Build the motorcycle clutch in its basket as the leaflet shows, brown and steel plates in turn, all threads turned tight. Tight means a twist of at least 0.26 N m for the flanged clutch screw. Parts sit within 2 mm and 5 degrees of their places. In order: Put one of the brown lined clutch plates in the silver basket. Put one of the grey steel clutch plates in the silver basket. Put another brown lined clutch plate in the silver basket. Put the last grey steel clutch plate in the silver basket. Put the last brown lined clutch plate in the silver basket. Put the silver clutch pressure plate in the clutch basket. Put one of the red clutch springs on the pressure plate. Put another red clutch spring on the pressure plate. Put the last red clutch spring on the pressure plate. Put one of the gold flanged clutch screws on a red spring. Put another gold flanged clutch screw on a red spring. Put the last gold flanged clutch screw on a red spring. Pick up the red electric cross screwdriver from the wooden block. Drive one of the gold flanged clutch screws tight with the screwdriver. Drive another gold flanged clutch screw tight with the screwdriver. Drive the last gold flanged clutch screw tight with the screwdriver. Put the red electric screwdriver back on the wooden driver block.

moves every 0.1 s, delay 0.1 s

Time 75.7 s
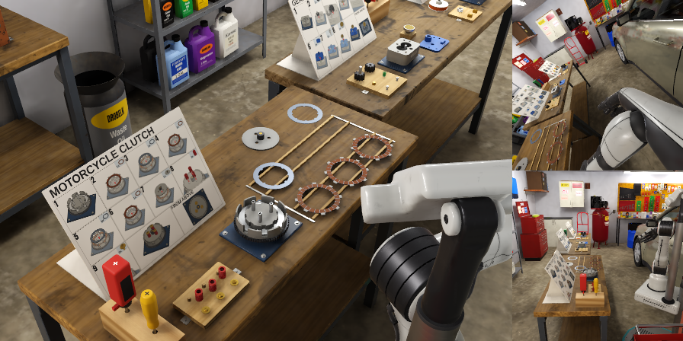C540 R639691482444553563582526551136t521485675i530648677m506649678r482650673l460647646e556644374

hold
B501498502
B503491508
B506482517
B509473526
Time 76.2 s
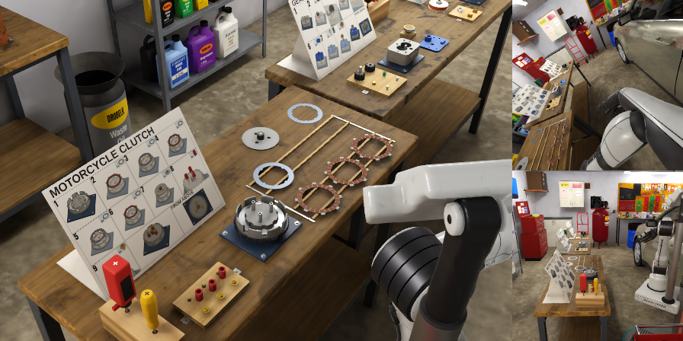C540 R638691484443553562581526552136t521484675i530648677m506649678r482650673l460647646e557644374

B512465533
B515457540
B517451546
B519446552
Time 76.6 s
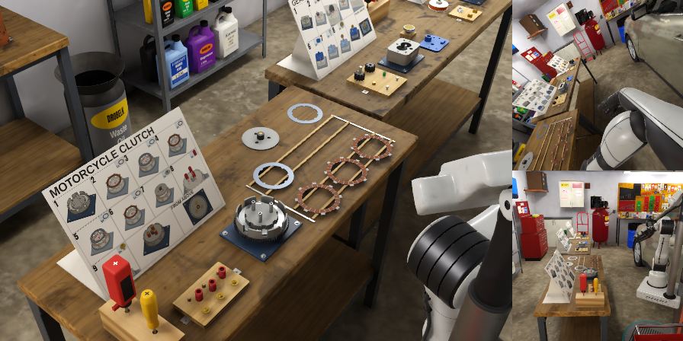C540 R641691498436553556575526561136t521484675i530648677m506649678r482650673l460647646e570644380

B521441557
B523438560
B524436562
B524435562
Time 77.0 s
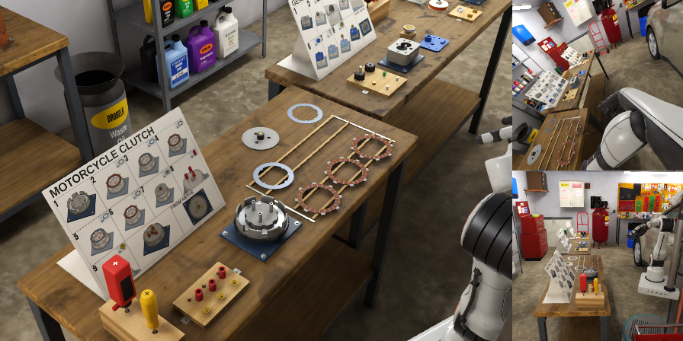C540 R641691522428553544563526573136t521484675i530648677m506649678r482650673l460647646e591644392

B524436562
B523438560
B522440558
B520445553
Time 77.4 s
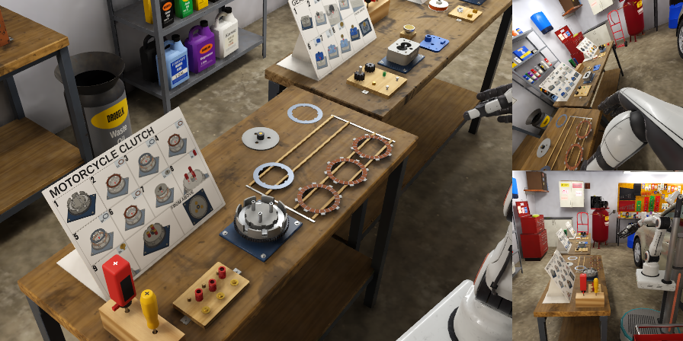C540 R637691547421553529549526583136t521484675i530648677m506649678r482650673l460647646e611644410

B518450548
B515456542
B512463535
B510472527
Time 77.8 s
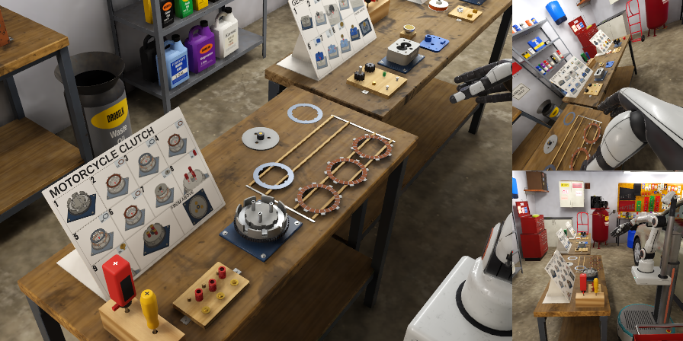C540 R630691565417553518536527589136t521484675i530648677m506649678r482650673l460647646e625644427

B507480519
B504489511
hold
hold
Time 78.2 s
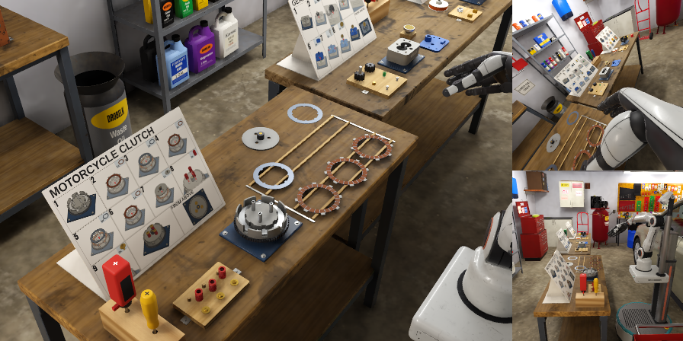C540 R627691571417553514532527591136t521484675i530648677m506649678r482650673l460647646e630644435

hold
hold
hold
Rm500499500
Ri498500500m500483501r500491501l500499501
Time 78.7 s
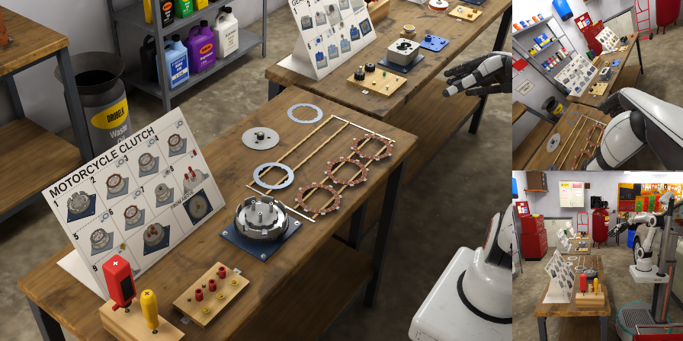C540 R627691570417553514532526591136t521484675i530648677m506649678r482650673l460647646e630644435

Ri495500500m501438481r500454496l502475509
Ri493500499m502419447r502414462l507431500
Ri494500499m503438436r503424433l510412463
Rm502475453r503460430l507440435
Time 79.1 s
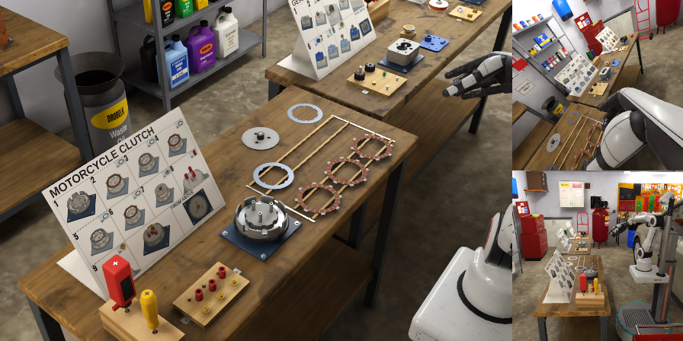C540 R627691570417553514532526591105t521484675i524648676m507573642r484578652l465596653e630644435

Rr501492460l502479442
Rm500499491r501499486
Rm500500494r500500497l501500496
Rr500500498l501500497
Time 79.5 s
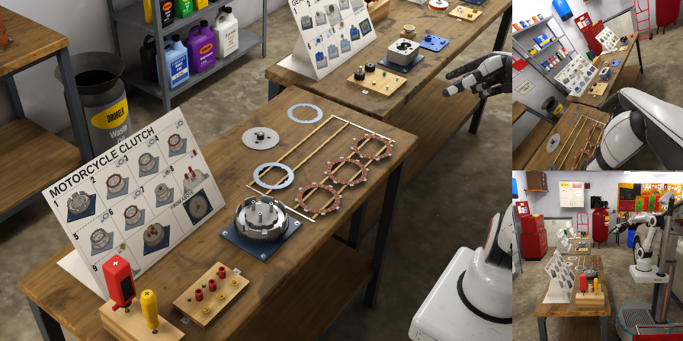C540 R627691570417553514532526591099t521484675i522648676m509562608r486557596l469555587e630644435

Rr500500498
Rl501500498
Rl500500499
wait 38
R502502502501498497500t500503501i500490502
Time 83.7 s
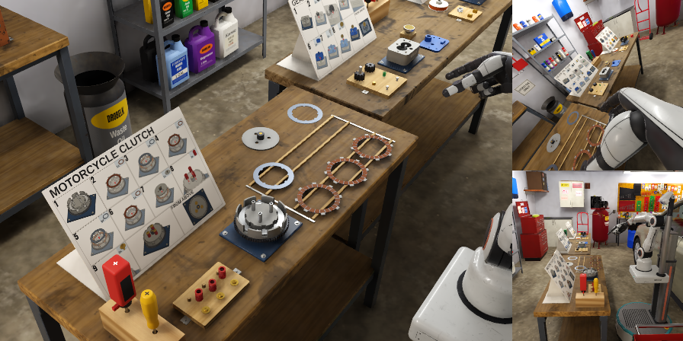C540 R627691570417553514532526591100t521484675i522648676m509562605r486557594l469555585e630644435

R504505504502495494500t500508501i500484502
R505508506503493491500t500511501i500482501
R506510508504491489500t500511500i500487500
R506512508505490488500t500512500i500487500
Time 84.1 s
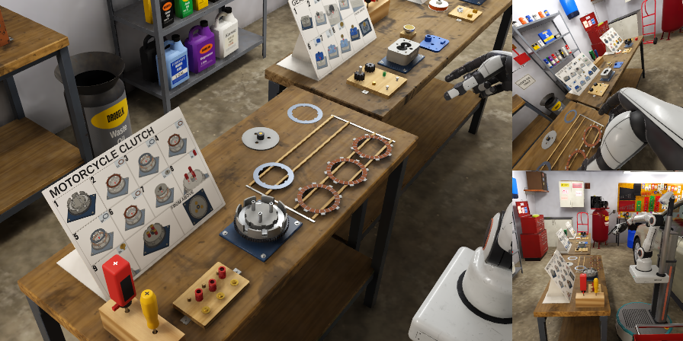C540 R629693572421560510528521594083t522492677i522632678m509562605r486557594l469555585e631643438

R505513508505489487500t500513500i500486500
R503512508505488487500t500513500i500487498
R502512508505488488500t500512500i500487489
R501511508505488489500t500512500i501487481
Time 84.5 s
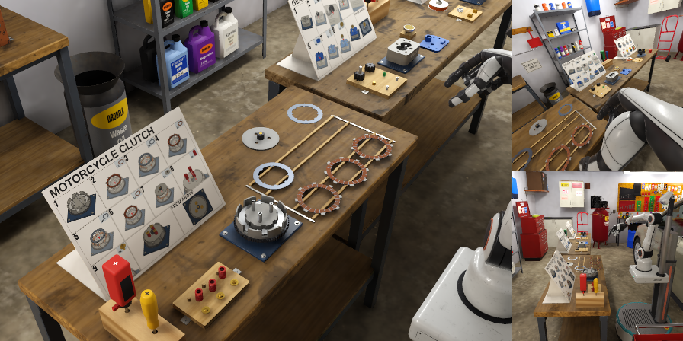C540 R631699574431572503517511598063t522506677i522617678m509562605r486557594l469555585e635640444

R499511507504487489500t500510497i502489482
R497512507504487489500t500510492i502490490
R496512507505487490500t500510484i501491497
R494511507505487490500t501510481i500496499
